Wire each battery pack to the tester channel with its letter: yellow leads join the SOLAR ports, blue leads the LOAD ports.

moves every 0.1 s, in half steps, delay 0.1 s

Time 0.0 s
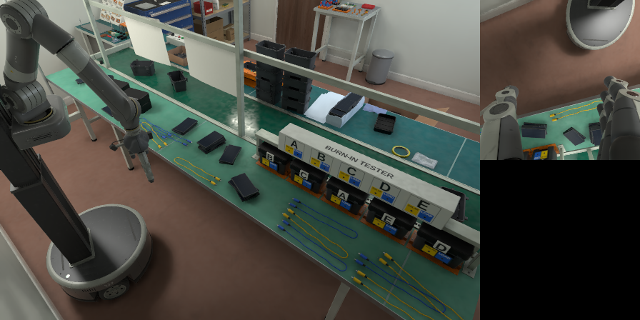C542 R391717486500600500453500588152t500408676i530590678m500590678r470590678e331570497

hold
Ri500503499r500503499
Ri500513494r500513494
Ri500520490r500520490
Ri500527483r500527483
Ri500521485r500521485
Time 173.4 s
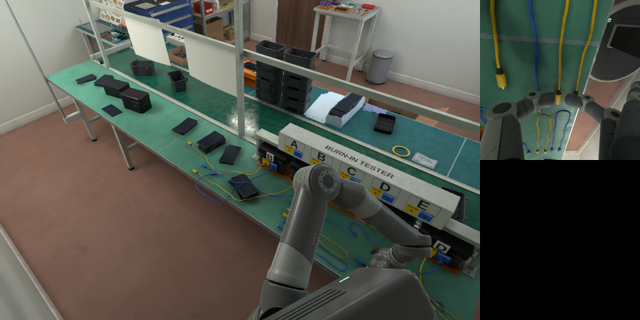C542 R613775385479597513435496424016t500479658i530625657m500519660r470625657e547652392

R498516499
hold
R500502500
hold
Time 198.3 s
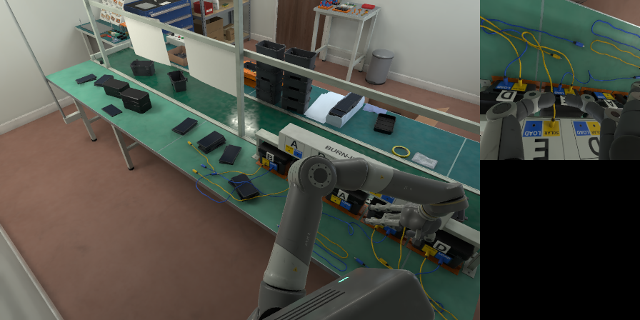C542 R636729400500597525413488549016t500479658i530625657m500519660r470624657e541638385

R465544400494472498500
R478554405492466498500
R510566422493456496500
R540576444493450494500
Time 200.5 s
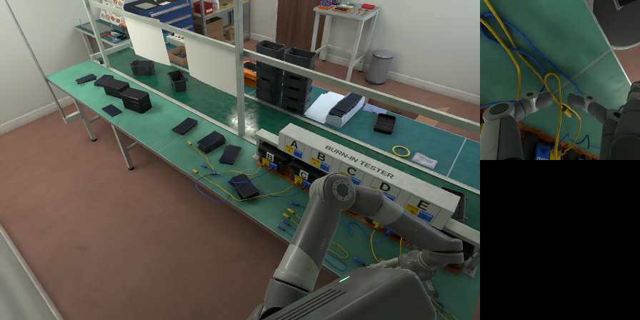C542 R641771383494598517400495495024t500476658i530625657m500523660r470624657e559661391

R497508536500502500500
R497508534
R498506532
R499506527
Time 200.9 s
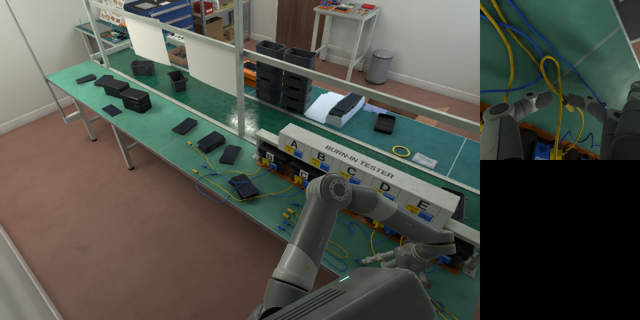C542 R641773391494598517400494496024t500476658i530625657m500523660r470624657e557662392

R497504520
R497502510
hold
Rt500506500m500496500
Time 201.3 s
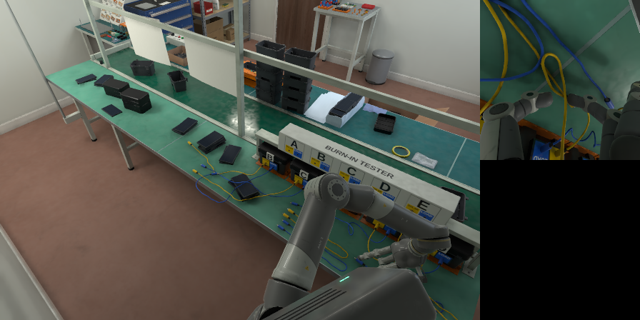C542 R640774395494598517400494496024t500476658i530625657m500523660r470624657e556663393

Rt500507500m500495500
Rm500495500
Rt500504500m500495500
Rm500495500
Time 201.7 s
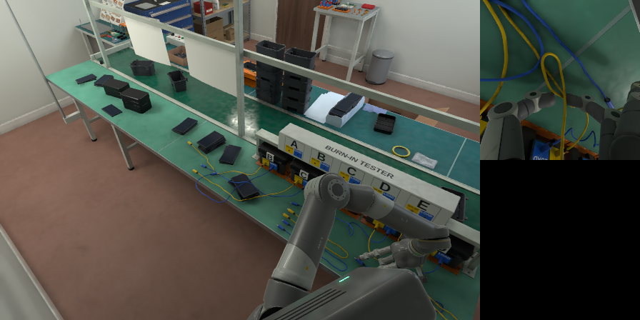C542 R640774395494598517400494496014t500481658i530625657m500518660r470624657e556663393

Rt500503500m500495500
Rt500503500m500495500
Rt500504500m500495500
Rt500504500m500494500
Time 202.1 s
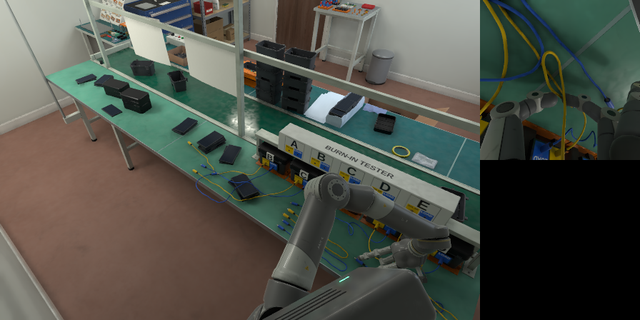C542 R640774395494598517400495496006t500484658i530625657m500513661r470624657e556663393

Rt500505499m500494499
Rt500505499m500494499
Rt500505499m500494499
Rt500501499m500497498
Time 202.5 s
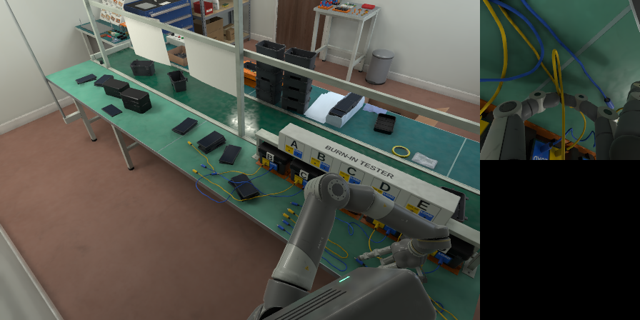C542 R640774395494598517400495496000t500488659i530625657m500509661r470624657e556663393

Rt500503497i500498502m500493495r500497503
Rt500504497i500493506m500492495r500493506
Ri500492507r500493506
Ri500492507r500492506
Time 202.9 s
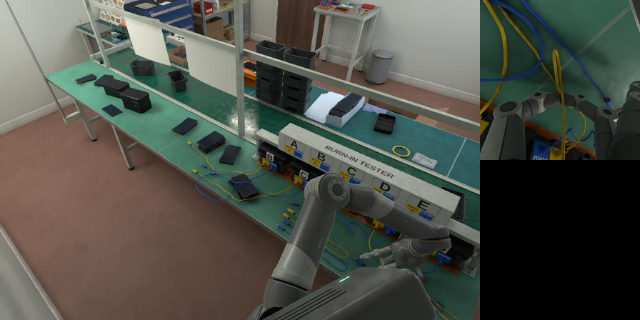C542 R640774395494598517400494496000t500488658i530622659m500508661r470622660e556663393

Ri500493505r500492506
Ri500495504r500492506
R500498500500502500500i500495503r500492505
R490484499502506501500i500495503r500495503
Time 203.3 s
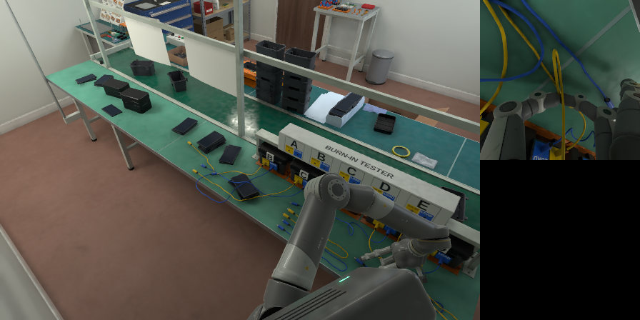C542 R640774395494598517400495496000t500488658i530613667m500508661r470612667e556663393

R480468497502512499500i500497502r500497502
R472458497502516499500i500495503r500496502
R467456500502516501500
R458462510500520500500i500497502
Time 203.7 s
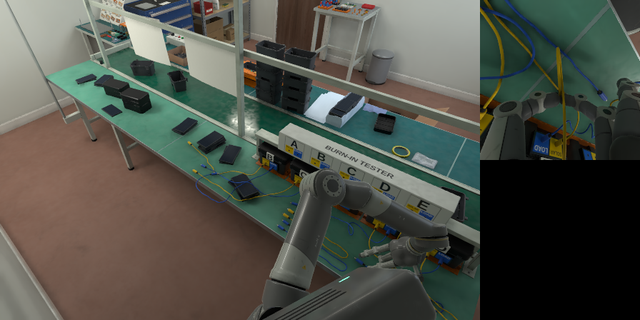C542 R636768395496598519400495504000t500488658i530608670m500508661r470606671e551657393

R449472522500526500500i500498501r500497501e435474510
R439482534500530500500r500497501e424480513
R435490541500530500500
R434494545501530498500i500498501
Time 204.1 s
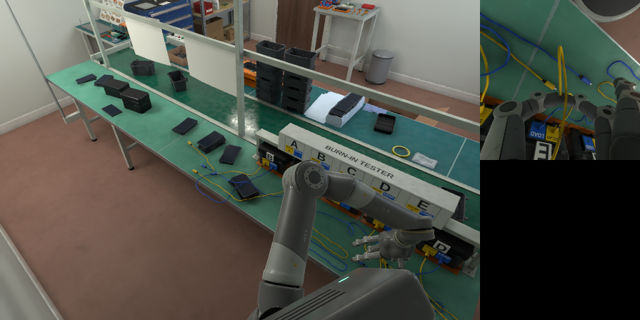C542 R625762399500598520403495523000t500488658i530604672m500508661r470601673e537651395

R434496545501530498500
R440498546500526500500i500498501
R448504548500522500500
R454510548500518500500i500498500
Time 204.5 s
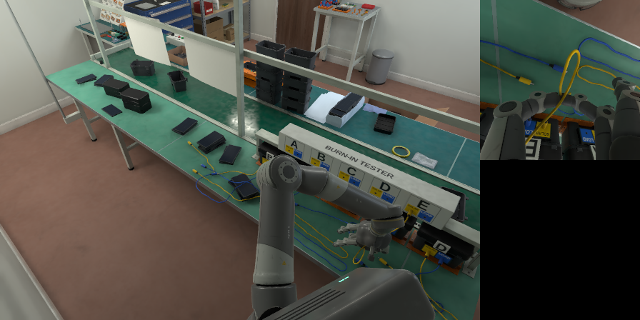C542 R611761409506598520410496544000t500488658i530602673m500508661r470600673e520647396

R459512547500514500500e453512506
R462514548500512500500i500499500e459516508
R466514549500510500500e465514505
R466516549500510500500e468514504
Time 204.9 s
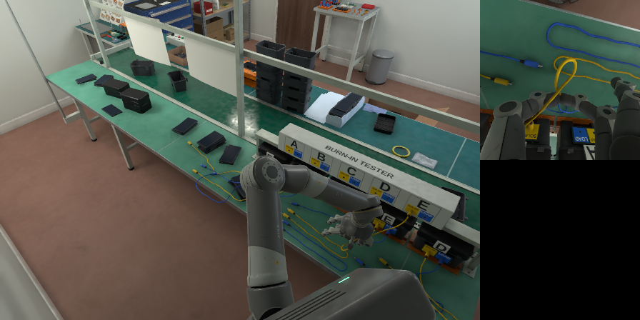C542 R602764420509598519417497555000t500488658i530600673m500508661r470600673e509650397

R465516547500510500500e468514504
R464516548502510501500e470516504
R467516547502510501500e472516505
R476512535500508500500
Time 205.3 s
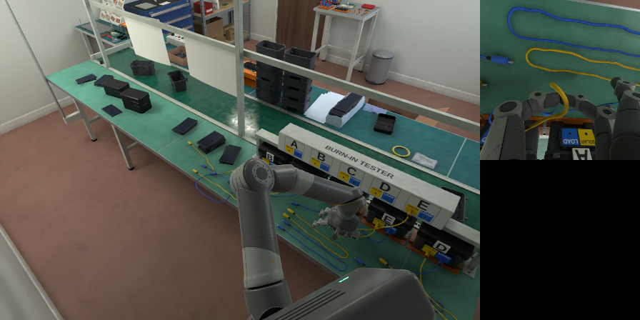C542 R594767431510598518422496562000t500488658i530600673m500508661r470600673e502653398

R484506521500504500500m500493496
R494502509t500498499i500506497m500500498r500506497
R497500503t500488500i500514492m500513499r500517490
R499500502500500500500t500481500i500521486m500521499r500517489
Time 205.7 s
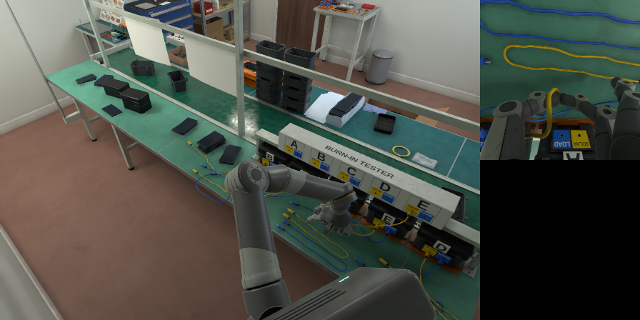C542 R590769436511598518424497565000t500487658i530601673m500508661r470601673e499655398

R500500500t500482500i500518487m500520500r500516489
Ri500512491r500511491
hold
Rt500498500
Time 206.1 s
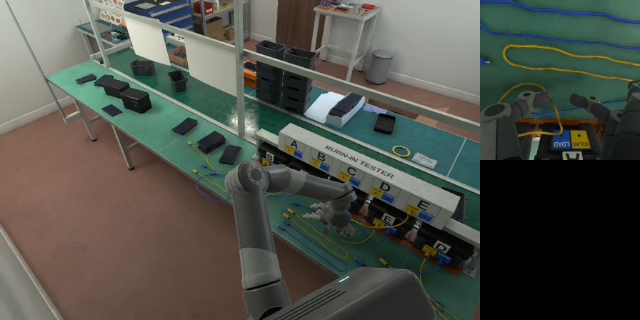C542 R590769436511598518424497565036t500469658i530623658m500529660r470622660e499655398

hold
hold
hold
hold
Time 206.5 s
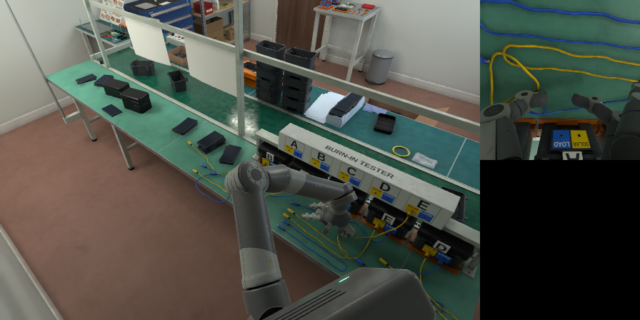C542 R590769436511598518424497565040t500467658i530625657m500530660r470625657e499655398

R502492492495500495500
R504482485491500487500
R505478481488500484500
R506476479487498486500
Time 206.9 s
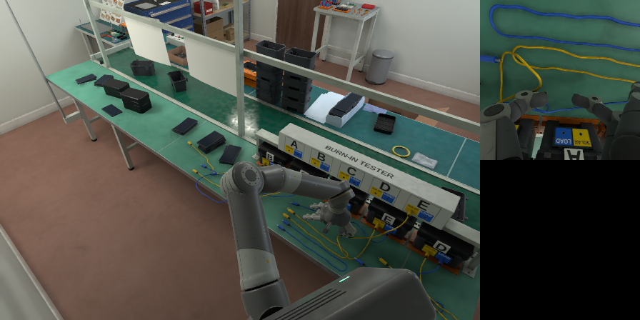C542 R591766434517598514424504565040t500467658i530625657m500530660r470625657e495656398

R503468472490490489500
R501458465495480495500
R498452460498474499500
R497450458499472502500
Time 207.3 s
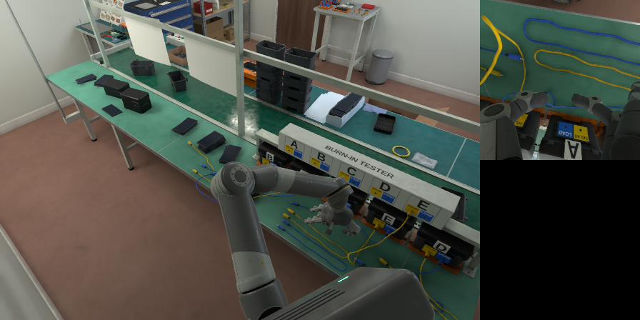C542 R592758427522597510418513556040t500467658i530625657m500530660r470625657e489654395

R494450459501472502500
R495454464501474502500
R498468475499482502500
R499482487499490502500
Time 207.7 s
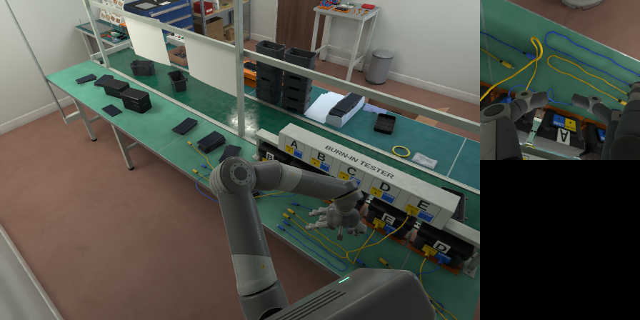C542 R591748418518597516408511538040t500467658i530625657m500530660r470625657e490642389

hold
hold
hold
R513498481501490502500t500506500m500496500
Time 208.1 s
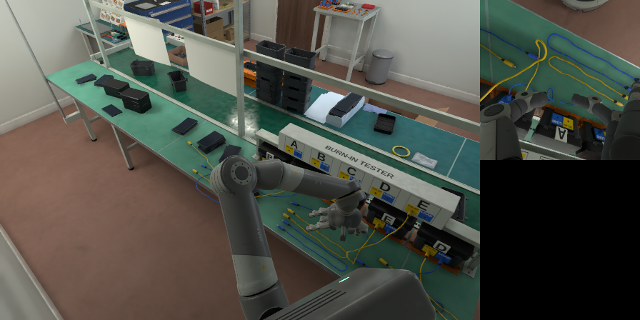C542 R590746418517597516407510535040t500467658i530625657m500530660r470625657e490640387

R528496458503476505500t500512500m500488500
R547494434502462507500t500503499i500499501m500497499r500498502e573474497
R560492421502450509500t500501500i500499500m500498500r500500501e599480499
R574496416503444511500t500501500m500495500e615512520
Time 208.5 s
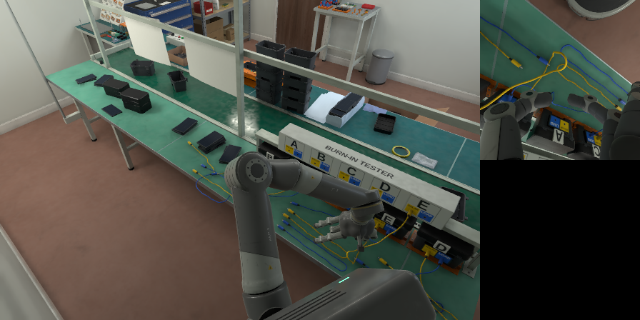C542 R598746407509598520401506513027t500474658i530625657m500524660r470624657e500636387

R584502419503442511500i500501499m500495500e622550539
R589512437502446509500t500504500m500495500e627554528
R592520456500450506500t500504500r500501499e631542506
R596530472501450504500t500499500m500499500e628544495
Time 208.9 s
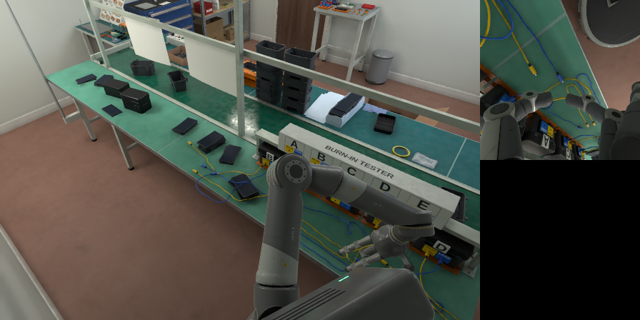C542 R616747391492597522404499471020t500476658i530625656m500519660r470623658e527643392

R600540489499450502500t500501499i500497503m500496499r500499500
R582544518499462502500t500500499i500499501m500499500r500501498
R551542542500476500500t500502499i500498502m500497499r500501499
R526532544501488498500t500503500i500500499m500502500
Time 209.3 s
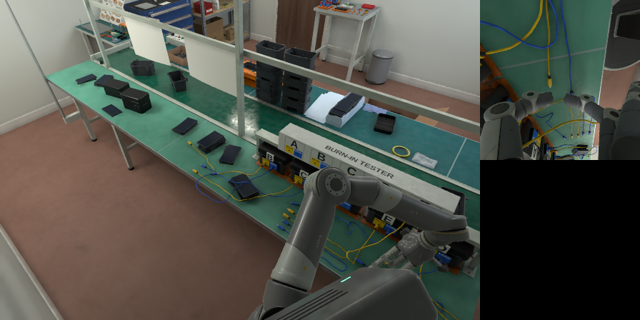C542 R635756392482597517420495441017t500477658i530624658m500517660r470619662e554654390

R511518530501496496500r500503497
R505506514i500503497m500502501r500505496
R500500506
hold
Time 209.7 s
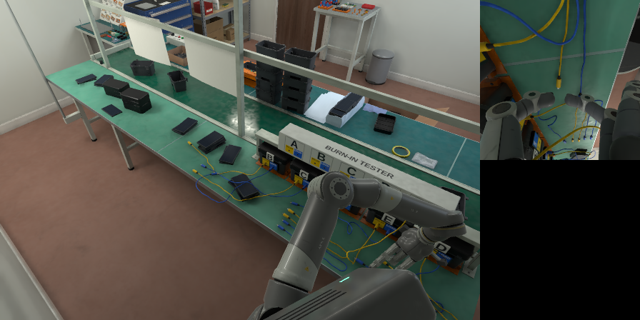C542 R638759397482597516422497437016t500479658i530621661m500518660r470620661e557659391

R500500500500500500500r500504496
Ri500504496
Rr500503497
Rr500504496
Ri500503497
hold
R498514499i500503497
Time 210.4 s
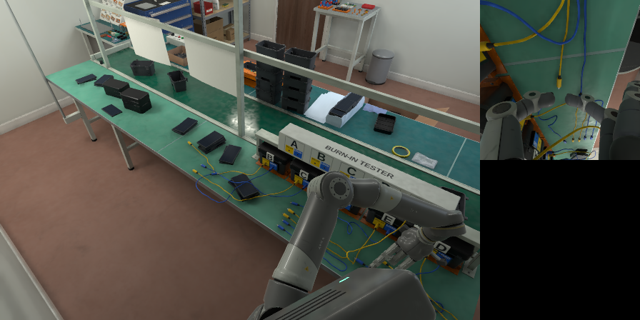C542 R638759397483597517422497437016t500479658i530622660m500519660r470622660e557659391

R498534499r500505496
R498556499
R499570498i500503497r500503497
R497564497
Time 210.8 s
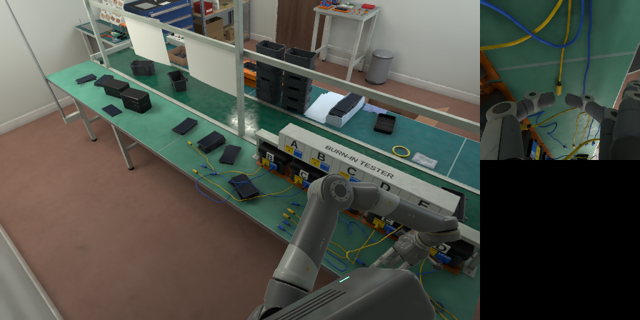C542 R638769397482597516422496437016t500479658i530621660m500519660r470625657e558663392

R498548499502502501500r500499500
R498530499i500503497
R499518498e500518506
R500510500i500503497r500501500e497512505
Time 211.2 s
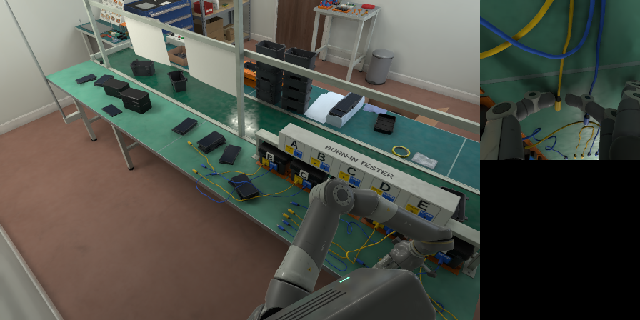C542 R637778397482597517422497438016t500479658i530619662m500519660r470624657e560669393

Ri500505496r500500501
Ri500505495r500500501
Ri500505495
Rt500501500i500505495m500498500
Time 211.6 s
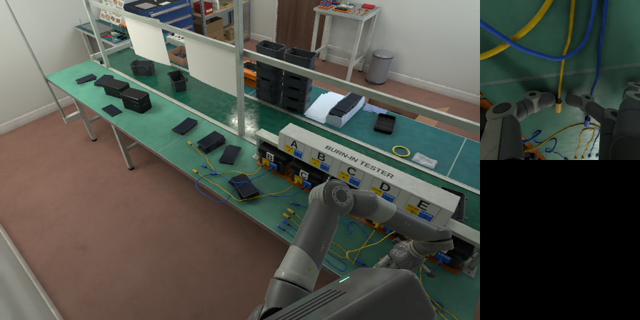C542 R637779397482597517422496438016t500480658i530621660m500519660r470624657e560671393

Rt500505500i500504496m500495500
Rm500495500
Rm500495500
Rt500503500i500504497m500495500
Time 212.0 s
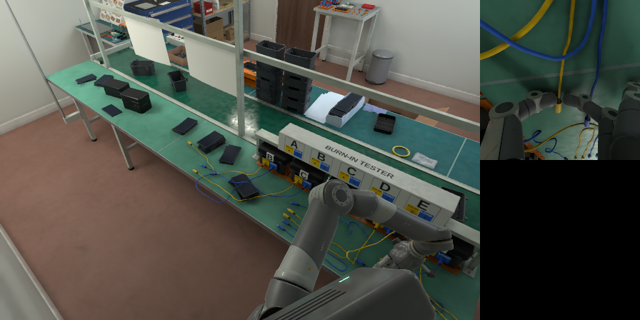C542 R637779397482597517422496438008t500483658i530621660m500514660r470623659e560671393

Rt500503500m500495500
Rt500504500m500495500
Rt500504500m500496500
Rt500500499m500498499
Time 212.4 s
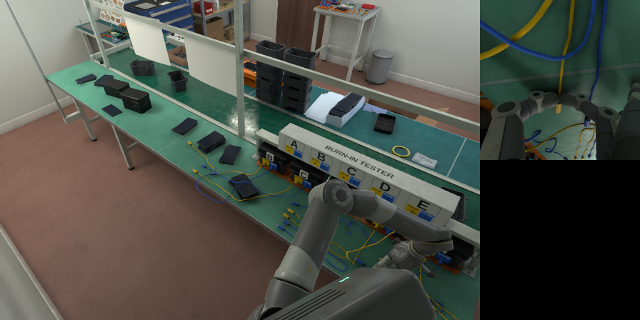C542 R637779397482597517422497438000t500486658i530624657m500510661r470623659e560671393

Rt500503498i500497503m500493496r500499500
Ri500495504r500498502
R500494500i500495504r500498502
R500484500i500495504r500499501
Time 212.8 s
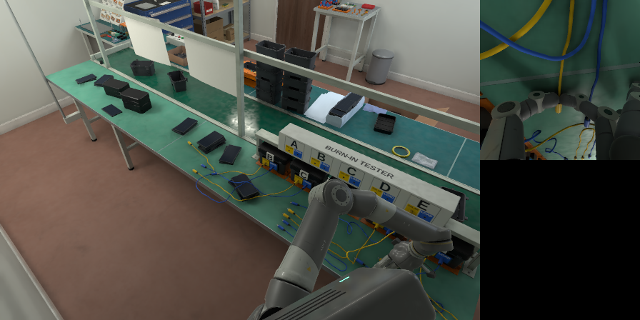C542 R637779397482597517422497438000t500486658i530622659m500509660r470619662e560671393

R500476500i500493505
R500470500i500492506r500497502
R500458500i500492506r500497502
R500444500i500493505r500497502
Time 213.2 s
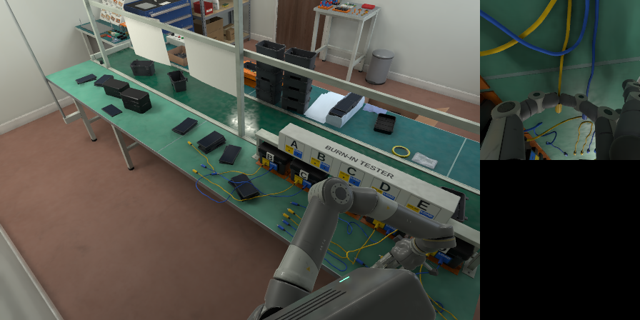C542 R637773397482597517422497438000t500486658i530614665m500509660r470617664e559668393

R500450500i500495503r500495504
R500470500r500494504
R500488500
Ri500499501r500499501
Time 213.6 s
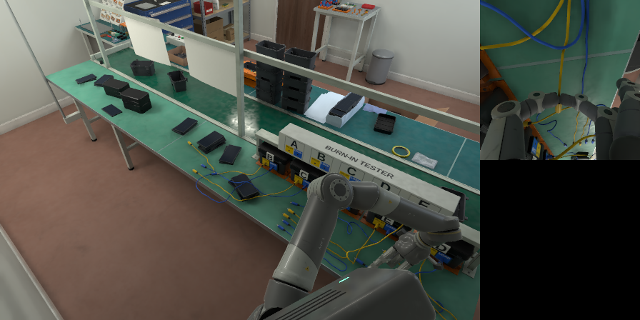C542 R637764397482597517422497438000t500486658i530608669m500509660r470611668e558662392

R501498498r500498501
hold
Rr500501499
Rr500499500
hold
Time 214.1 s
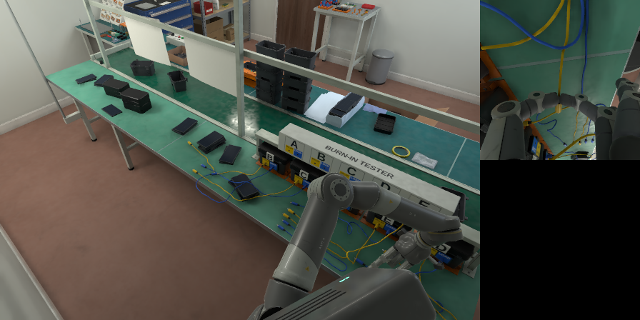C542 R637764397482597517422497438000t500486658i530607670m500509660r470609669e558661391

R498486493500504500500
R494466482500508500500
R491442464502514501500
R488420453503520503500
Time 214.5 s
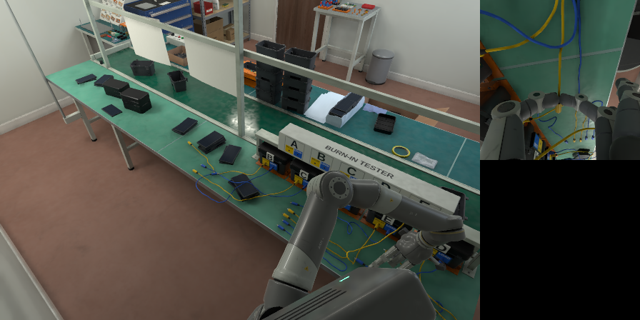C542 R636759394483597518419497442000t500486658i530607670m500509660r470607670e557658391

R481404454503528503500r500499501e471434478
R472398457501534502500i500500499r500501500
R458400485501544504500i500502499r500501499
R446404515503554505500i500503498r500503498
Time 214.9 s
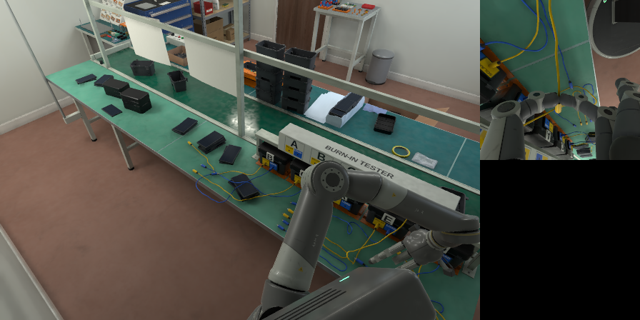C542 R632738384487596524407497463000t500486658i530606670m500509660r470608670e550644386

R438414537503560505500i500504497r500503498
R435422551503560505500i500503498r500504498
R439438565501558504500i500504498r500503498e394472493
R448460579500560506500i500503498r500502498e404494503
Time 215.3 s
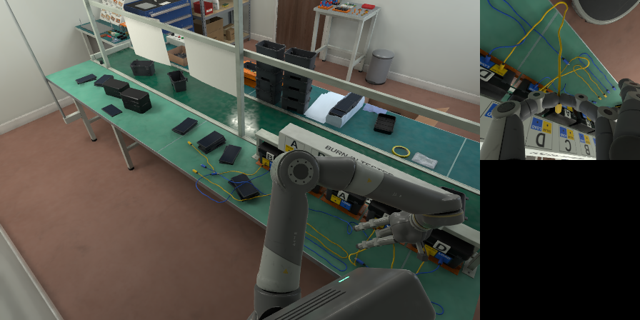C542 R618719393497595531400495508000t500486658i530611667m500508660r470612667e528629381

R463498594500552508500r500502499e436514516
R482536599500540508500e473532530
R498558601500532508500e496544538
R502562600500528506500i500501499r500501499e506548539
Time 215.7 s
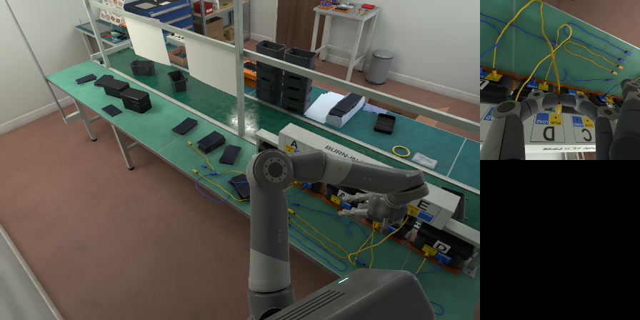C542 R612721414504595530411490544000t500486658i530613666m500508660r470615666e513631384

R512556588501522504500r500503498e517548536
R524546573503514503500e531544531
R528532551r500500499
R521516528r500501499
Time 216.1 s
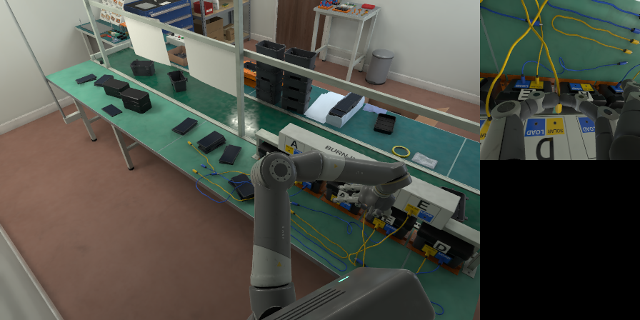C542 R615733432505595530418486556000t500486658i530614665m500508660r470617664e517642392

R511506511r500499500
R505502503500500500500r500498501
Ri500498501r500496503
Ri500496503r500495504
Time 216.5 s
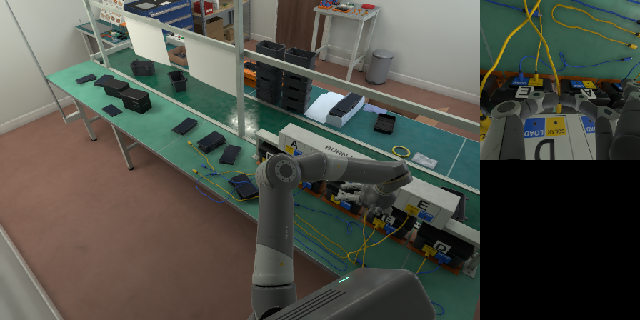C542 R617734435505595530418486556000t500486658i530614665m500508660r470614665e520645394

Ri500495503r500494504
Ri500496503
Ri500497502r500496502
hold
hold
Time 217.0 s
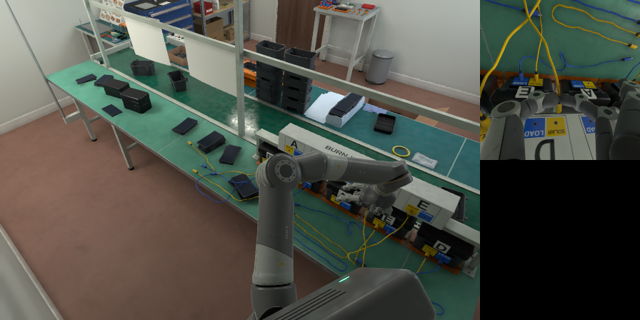C542 R617734435505595530418486556000t500486658i530608669m500508660r470607670e520645394

R507496506i500498501
R517492515
R523492521
R523492523
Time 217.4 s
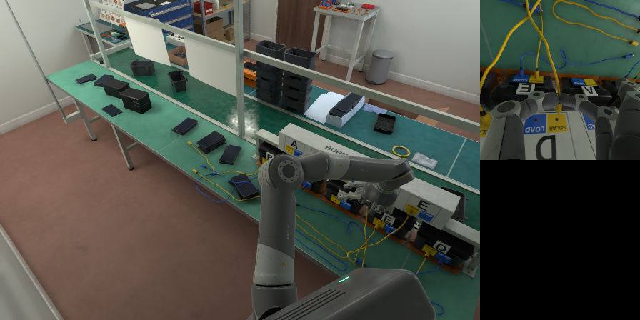C542 R620733437505595530418486556000t500486658i530607670m500508660r470607670e522645394

R518496519
R510502515502500501500
R507506512
R508506510
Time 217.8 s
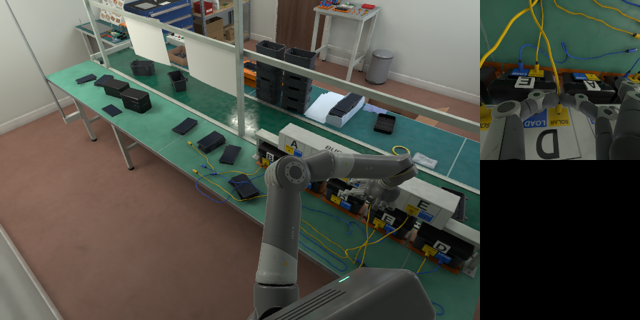C542 R623733441504595530418486556000t500486658i530606670m500508660r470607670e527647395

R506504510
R504502507
R500498506
R495494511i500501500
